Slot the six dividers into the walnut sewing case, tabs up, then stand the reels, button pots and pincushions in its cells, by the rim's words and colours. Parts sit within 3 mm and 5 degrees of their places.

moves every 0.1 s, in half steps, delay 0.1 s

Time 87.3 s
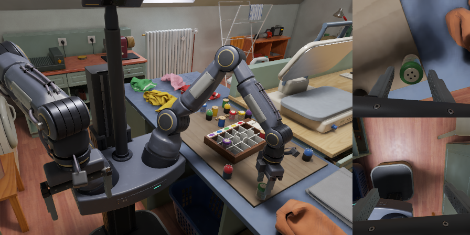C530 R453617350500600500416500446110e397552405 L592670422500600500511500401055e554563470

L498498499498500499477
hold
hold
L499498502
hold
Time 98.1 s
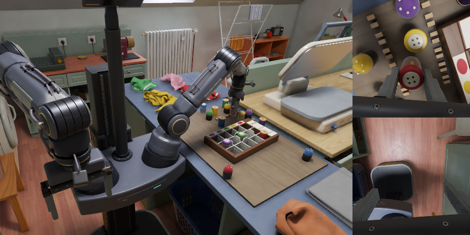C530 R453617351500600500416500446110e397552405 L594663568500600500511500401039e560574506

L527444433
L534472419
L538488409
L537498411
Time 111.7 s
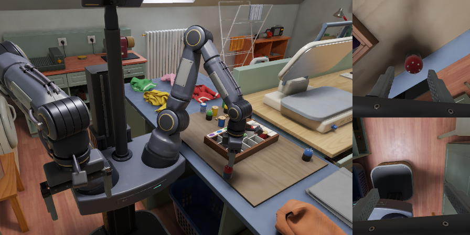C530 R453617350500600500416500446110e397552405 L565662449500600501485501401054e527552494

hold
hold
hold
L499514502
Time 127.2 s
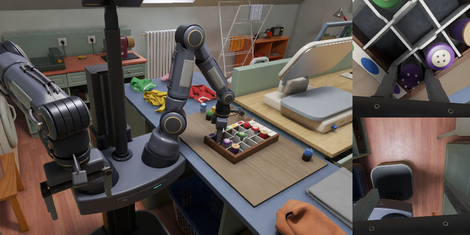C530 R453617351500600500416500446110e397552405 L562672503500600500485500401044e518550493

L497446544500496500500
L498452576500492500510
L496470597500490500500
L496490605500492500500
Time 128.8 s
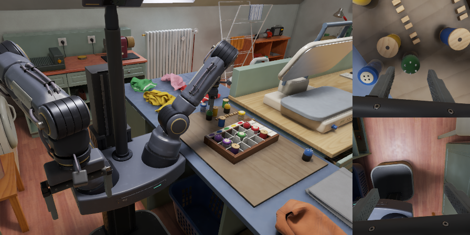C530 R453617351500600500416500446110e397552405 L560663569500600499498499400054e554567501

hold
L501500498
hold
L498508499
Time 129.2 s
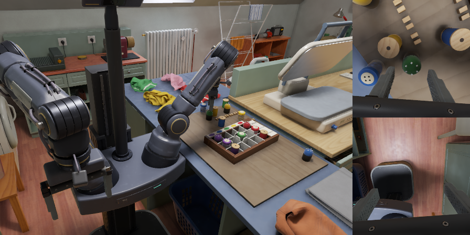C530 R453617351500600500416500446110e397552405 L560664570500600500498500400054e555568501

L498524499
L499534497
L498536499
L498530499
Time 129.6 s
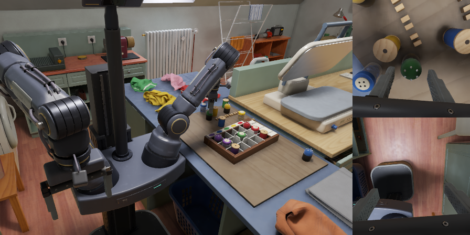C530 R453617351500600500416500446110e397552405 L560669569500600500498500400054e556570503

L498522499
L498510499
hold
L500500500
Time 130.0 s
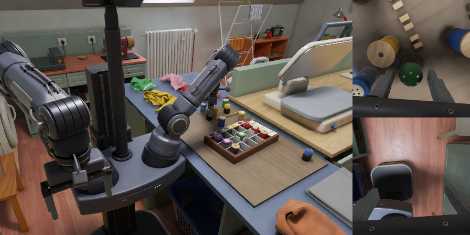C530 R453617351500600500416500446110e397552405 L560673569500600500498500400054e558572504

L500500500500500500477
hold
hold
hold
L498498499
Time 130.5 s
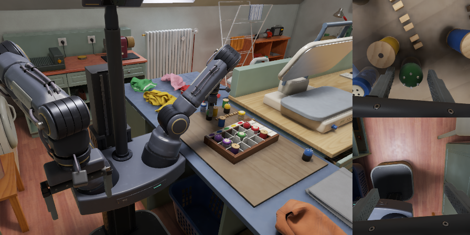C530 R453617351500600500416500446110e397552405 L560674569500600500498500400051e558572504

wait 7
L498498499
hold
hold
L499476497
L500452494
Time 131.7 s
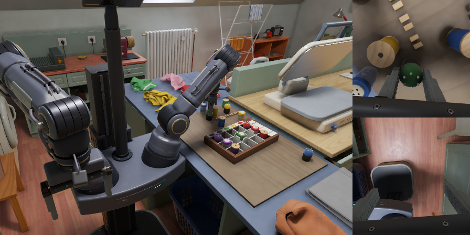C530 R453617351500600500416500446110e397552405 L560673569500600500498500400037e558572504

L507430481500504500500
L516422463500508500500
L527430439500514500500
L535452423500518500500
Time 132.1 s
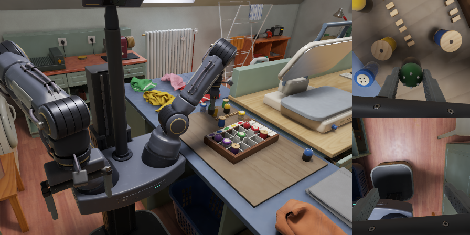C530 R453617351500600500416500446110e397552405 L562660565500600500495500400037e550563498

L541472413500520500500
L543486407498520499500
L543494407498520499500
L543498405500522500500
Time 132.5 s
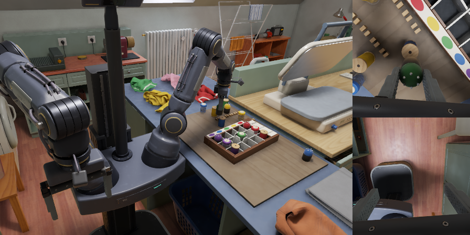C530 R453617351500600500416500446110e397552405 L571653547500600500481500402037e533553492

L542502409500520500500
L539504416498518499500
L532508431498516499500
L524510447500512500500
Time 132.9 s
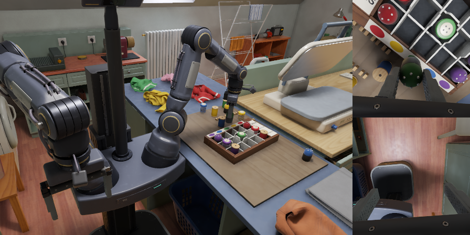C530 R453617351500600500416500446110e397552405 L580653527500600500466500406037e524551493

L514512467500508500500
L506512483
L502508494
hold
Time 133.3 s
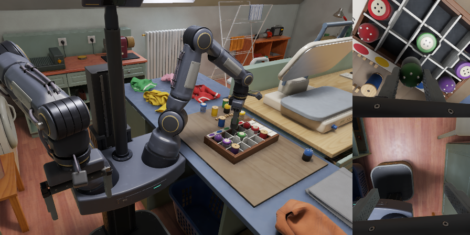C530 R453617351500600500416500446110e397552405 L584656519500600500460500408037e526551493

hold
L497498501
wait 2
L497518501
L497538503
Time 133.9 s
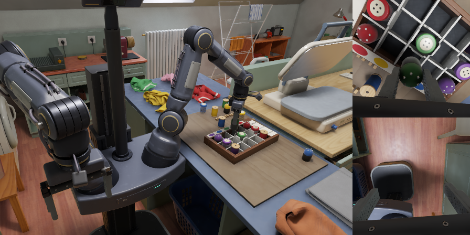C530 R453617351500600500416500446110e397552405 L584656519500600500460500408037e526551493

L499548504
L499548504
L497542501
L498532499
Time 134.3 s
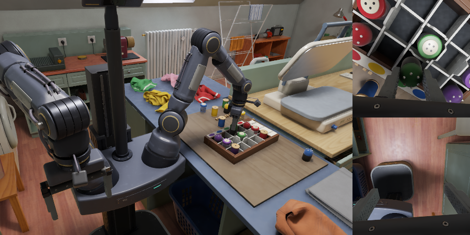C530 R453617351500600500416500446110e397552405 L584666519500600500460500408037e534554491

L498520499
L498512499500500500510
L497504501500500500508
hold
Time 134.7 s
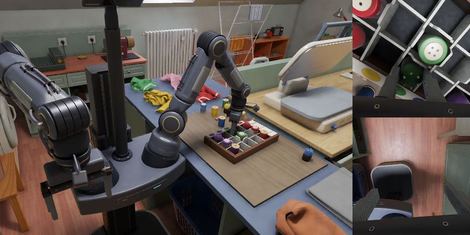C530 R453617351500600500416500446110e397552405 L584672519500600500460500408037e539555490

hold
hold
hold
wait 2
L499476502
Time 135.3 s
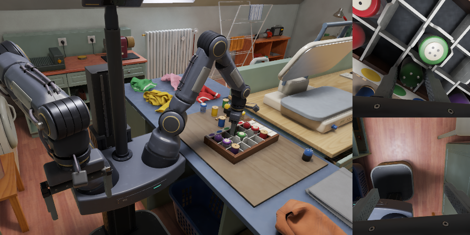C530 R453617351500600500416500446110e397552405 L584672519500600500460500408045e539555490

L494454511500498500500
L482446538500492500500
L470450570500486500511
L461470588500482500500
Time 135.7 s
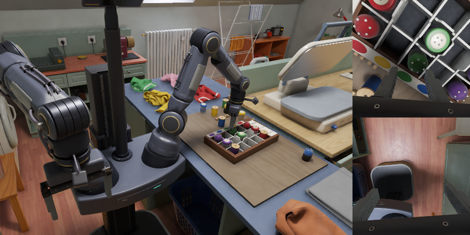C530 R453617351500600500416500446110e397552405 L581663525500600500464500407045e533553491

L458490596500480500500
L457498599500480500500
L457500599500480500500
L455500600500478500500
